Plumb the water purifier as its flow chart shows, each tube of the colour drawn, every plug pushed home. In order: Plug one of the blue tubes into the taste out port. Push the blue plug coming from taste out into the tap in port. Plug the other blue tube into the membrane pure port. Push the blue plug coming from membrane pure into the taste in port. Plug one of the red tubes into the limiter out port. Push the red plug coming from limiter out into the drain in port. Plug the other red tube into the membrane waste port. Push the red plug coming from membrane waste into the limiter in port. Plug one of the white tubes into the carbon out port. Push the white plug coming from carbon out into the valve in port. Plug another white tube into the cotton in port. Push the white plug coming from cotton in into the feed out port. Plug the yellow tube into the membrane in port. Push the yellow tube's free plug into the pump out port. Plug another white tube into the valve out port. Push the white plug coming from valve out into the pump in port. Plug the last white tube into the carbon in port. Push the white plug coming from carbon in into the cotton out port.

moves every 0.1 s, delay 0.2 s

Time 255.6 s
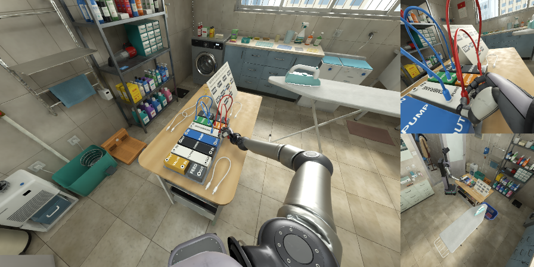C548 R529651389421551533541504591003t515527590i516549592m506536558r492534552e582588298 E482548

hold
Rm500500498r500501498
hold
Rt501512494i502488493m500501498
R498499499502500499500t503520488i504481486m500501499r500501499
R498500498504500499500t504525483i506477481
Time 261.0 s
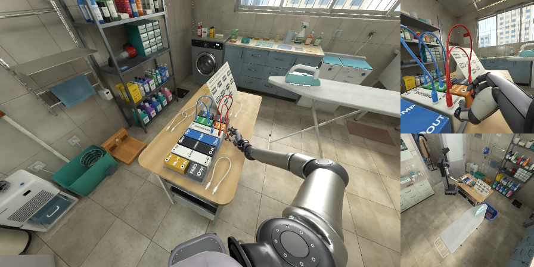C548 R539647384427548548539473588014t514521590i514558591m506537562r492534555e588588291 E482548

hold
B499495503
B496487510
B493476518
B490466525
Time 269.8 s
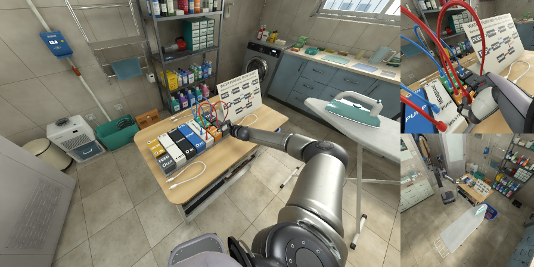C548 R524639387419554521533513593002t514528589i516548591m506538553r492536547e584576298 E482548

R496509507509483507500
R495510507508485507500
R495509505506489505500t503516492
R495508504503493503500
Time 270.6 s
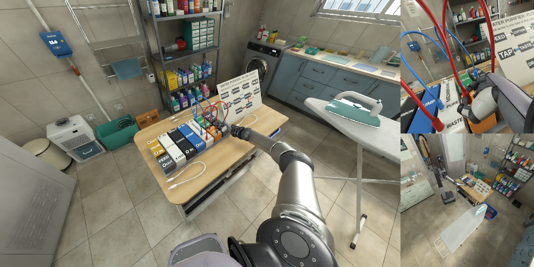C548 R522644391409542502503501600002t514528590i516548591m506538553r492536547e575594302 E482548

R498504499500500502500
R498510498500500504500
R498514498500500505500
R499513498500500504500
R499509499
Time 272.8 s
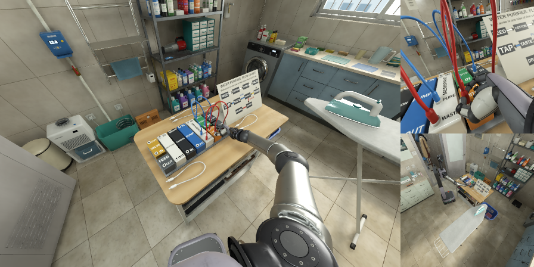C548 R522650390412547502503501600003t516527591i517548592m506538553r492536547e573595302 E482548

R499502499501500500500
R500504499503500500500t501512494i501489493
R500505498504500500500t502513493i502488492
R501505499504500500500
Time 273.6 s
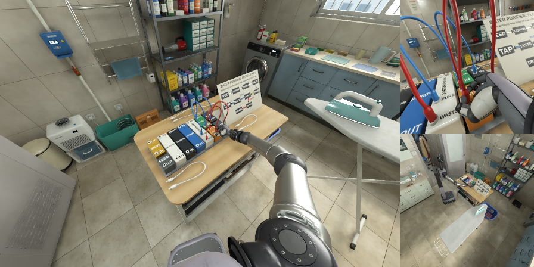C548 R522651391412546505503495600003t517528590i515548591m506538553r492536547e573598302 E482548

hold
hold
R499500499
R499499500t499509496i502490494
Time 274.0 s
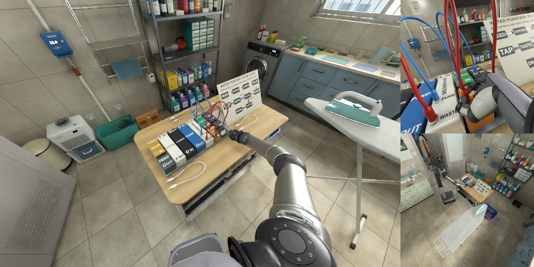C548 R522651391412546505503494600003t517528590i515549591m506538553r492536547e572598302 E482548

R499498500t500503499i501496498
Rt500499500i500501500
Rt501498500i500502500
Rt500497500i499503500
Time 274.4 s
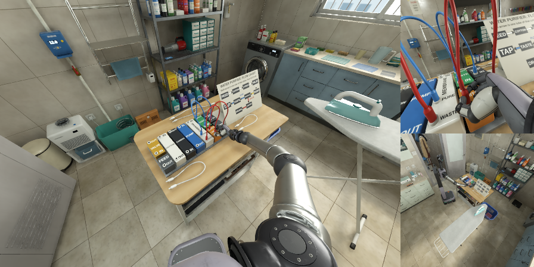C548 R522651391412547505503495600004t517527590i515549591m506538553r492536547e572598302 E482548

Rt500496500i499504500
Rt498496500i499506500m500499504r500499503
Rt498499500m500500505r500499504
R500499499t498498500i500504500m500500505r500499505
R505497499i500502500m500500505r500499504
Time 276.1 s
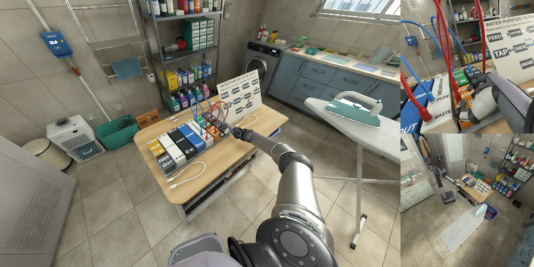C548 R526649391413549503503498600014t514521590i514558592m506537562r492534555e575595301 E482548

R488501500
R492500499
R496500499500500500500
hold
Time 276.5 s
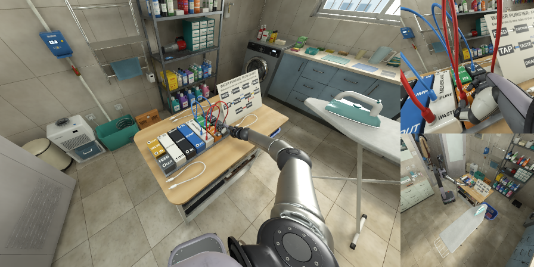C548 R523650391416554501503503600014t514521590i514558592m506537562r492534555e574592303 E482548

R499499499t500504500i500496500
Rt500505500i500495500
Ri500495500
Ri501495500
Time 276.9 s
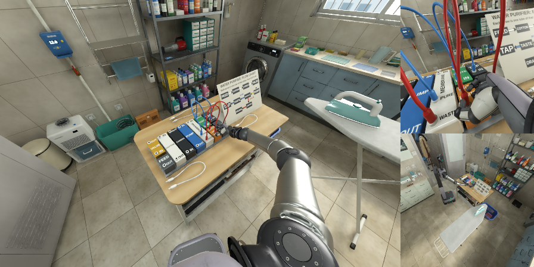C548 R522651391416554501503503600011t514523590i514556592m506537562r492534555e573592303 E482548

Rt500497500i501495500
Ri501495500
Ri501495500
Ri500495500
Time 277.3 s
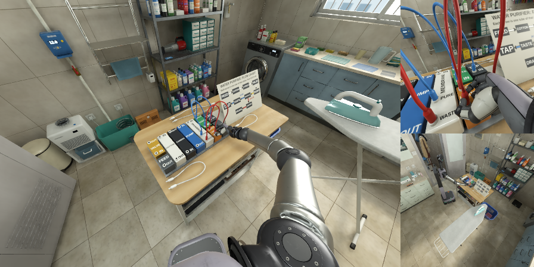C548 R522650391416554501503503600007t514524590i515550592m506537562r492534555e573592303 E482548

hold
Rt500504499i500497498m500500499
Rt500508498i501495496m500500497r500500498
Rt501510496i502492494
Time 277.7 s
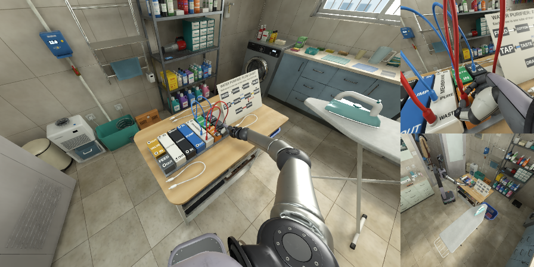C548 R522650391416554501503503600007t514522590i516546592m506537562r492534555e573592303 E482548

Rm500500497r500500497
R500499499501500503500t501509496i502488493m500500497
R500499499503500505500r500500498
R500499499m500500497r500500498
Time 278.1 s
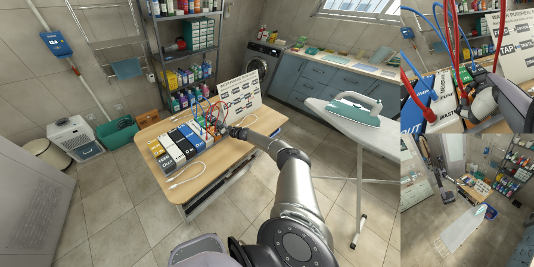C548 R522650391416554501503503600004t515525590i517547592m506537559r492534553e573592303 E482548

hold
Ri501489493m500500498r500500498
Rm500500498r500500498
hold
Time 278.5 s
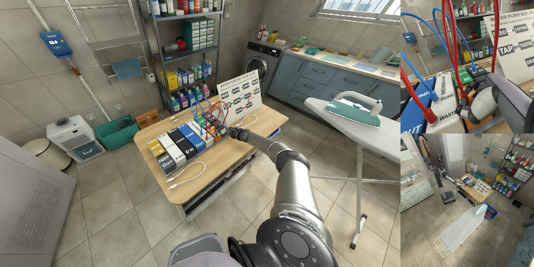C548 R522650391413550503503500600004t515525591i517546593m506537555r492534550e573594303 E482548

Rt500512494i501486490r500501499
R500500499502500500500t501519489i503480484
R500501499504500500500t503525484i505476478r500501499
R500503499506500500500t503525483i505476477r500501499
R501505499506500500500t503526482i506474476m500501499
R502506499506500499500t503526482r500501499
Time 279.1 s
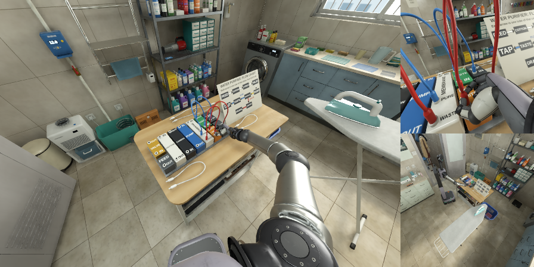C548 R522650391413550503503499600004t515525591i516546593m506537554r492535548e573595302 E482548

R502507499506500499500
R502508499505500499500
R501508499505500499500
R500508498504500499500
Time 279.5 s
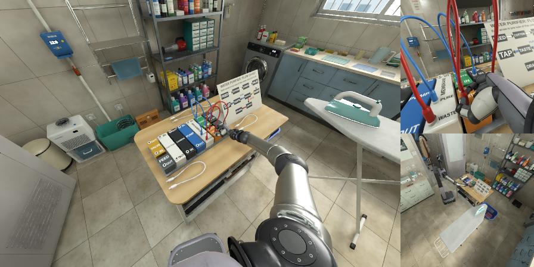C548 R523651391413549507503491600004t517526591i516547593m506538553r492536547e573598302 E482548

R499509498504500499500
R498510498504500499500
R498510498504500499500
R499511498503500499500
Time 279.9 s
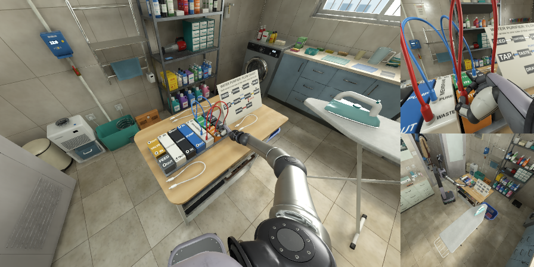C548 R523651392413549510503485599003t518527591i516547593m506538553r492536547e573600301 E482548

R499511498503500499500
R500512498
R500512498501500499500i506475478
hold
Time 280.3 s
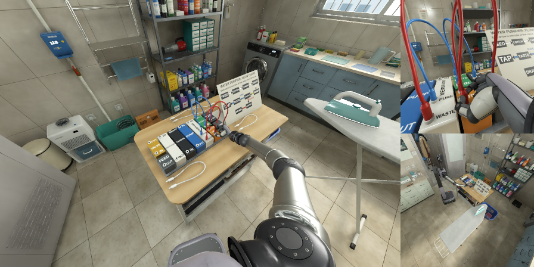C548 R522652392413548513503480598003t519527591i516547592m506538553r492536547e573602301 E482548

R499509499501500499500
R499508498502500499500
R499508497503500499500
R500508497503500499500
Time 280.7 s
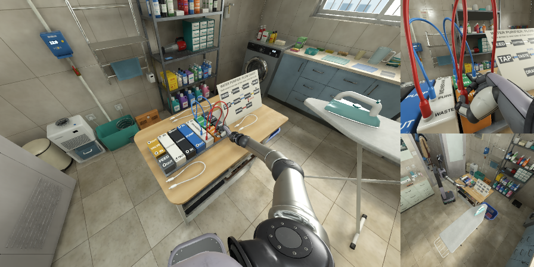C548 R523653392413548513503479598003t520527590i516547592m506538553r492536547e572603300 E482548

R500508496503500499500
R500508496502500499500
hold
R500508497
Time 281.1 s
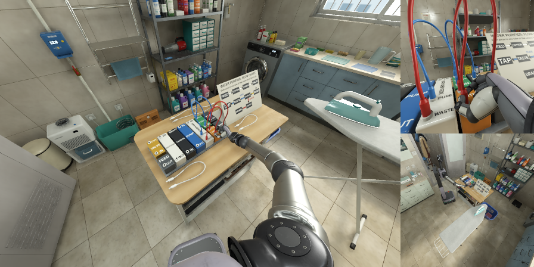C548 R523653392413547516503475597003t520527590i516547592m506538553r492536547e572604299 E482548

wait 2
R499503499
R499498500500500500500t499519488i505478484
Rt499507497i501491496
R499498499t500499500i500501500
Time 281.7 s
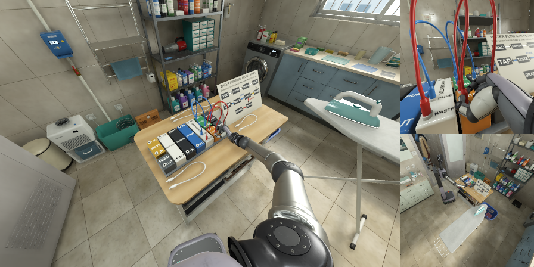C548 R523653391413547516504474596002t520528590i515547593m506538553r492536547e572604299 E482548

Rt500498499i500502500
Rt500497499i500503499
Rt500496499i500504499
Rt497495500i499509499m500499504r500499504
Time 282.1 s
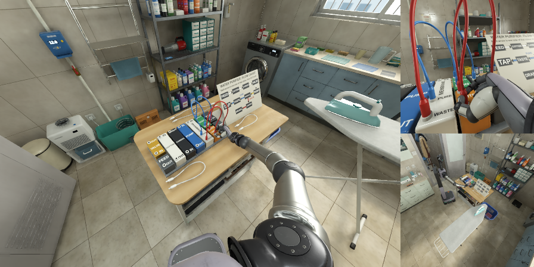C548 R523652391413547516504474596005t520526591i515549593m506538553r492536547e573604298 E482548

Rt496498500i499507499m500498506
Rt496500501i499503500m500499506r500499504
Rm500500505r500499504
R500498500t498499500i500501500r500499504
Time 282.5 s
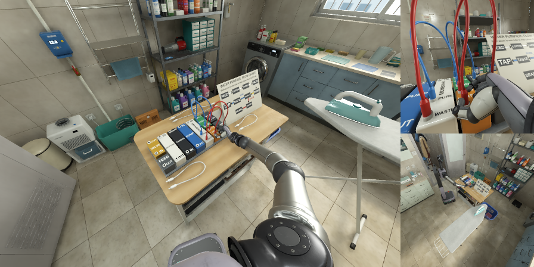C548 R523652391413547516504474596013t518521590i514557592m506537556r492535550e573604298 E482548

R504496499m499500502r500499503
R511493499
R520489498m500500501r500500501
R526486498
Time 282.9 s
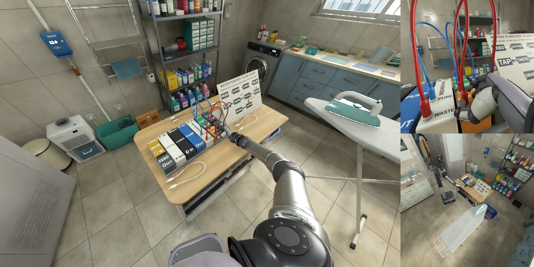C548 R523652391413547516504474596014t515521590i514558592m505537561r492534554e573604298 E482548

R526486498
R521489498
R512493499
hold
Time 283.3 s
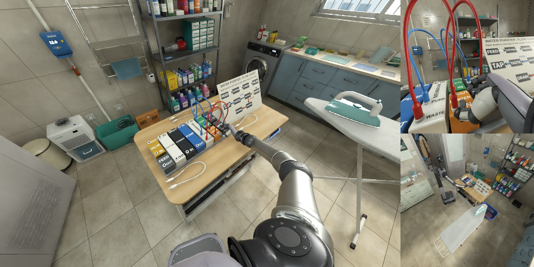C548 R531648391413547516504473596014t514521590i514558592m505537562r492534555e577600297 E482548

hold
R499499499
hold
R499499498
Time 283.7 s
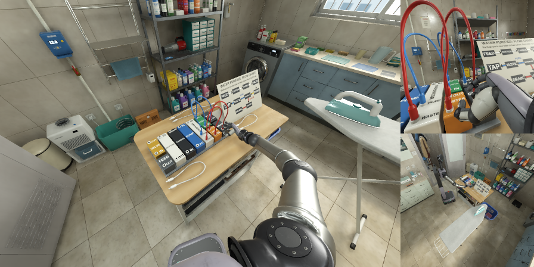C548 R534647391413547516504474596014t514521590i514558592m505537562r492534555e578599297 E482548

R502497492
R505494483
R510490470
R512487460
R512487460
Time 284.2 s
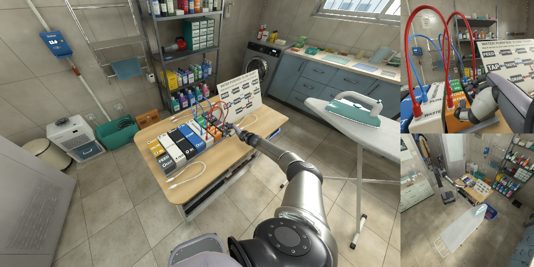C548 R535646387413547516504474596014t514521590i514558592m505537562r492534555e581598295 E482548

R509489467
R505494481
R501497491
hold
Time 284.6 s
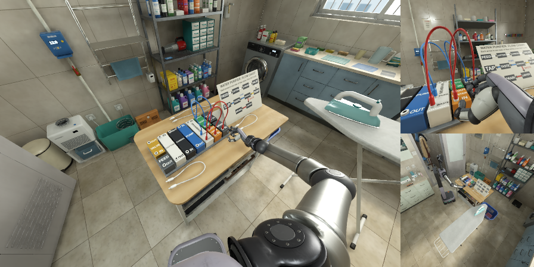C548 R539642376413547517504473596014t514521590i514558592m505537562r492534555e592592285 E482548

hold
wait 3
R500500500
hold
hold
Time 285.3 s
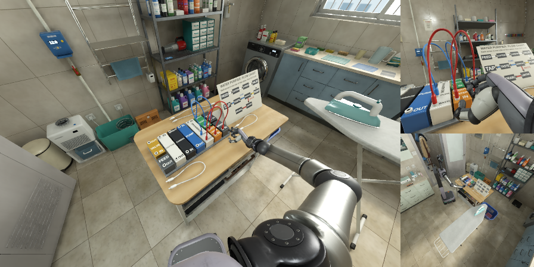C548 R539641374413547516504473596014t514521590i514558592m505537562r492534555e593591284 E482548

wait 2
R499504500e500506499
R499511500e500514499
R499521499e500523499
R499528499e499528500
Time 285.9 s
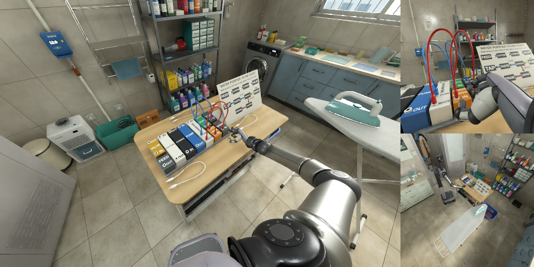C548 R539642374413547516504473596014t514521590i514558592m505537562r492534555e593591284 E482548

R499532499e498530501
R499530500e498528501
R499527500e499526501
R500525500e500526500
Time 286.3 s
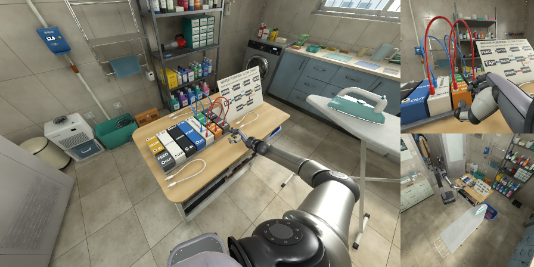C548 R539643374413547516504474596014t514521590i514558592m505537562r492534555e593592284 E482548

R500525499e501526499
R500521499e502524498
R499514499e502518498
hold
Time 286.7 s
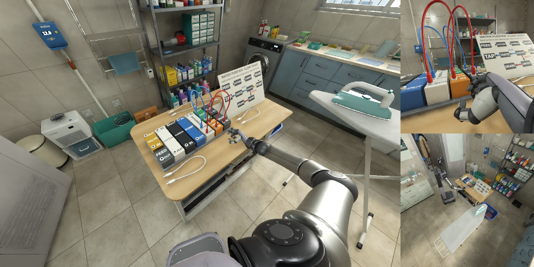C548 R539643374413547516504473596014t514521590i514558592m505537562r492534555e593592284 E482548

hold
hold
hold
R499498500
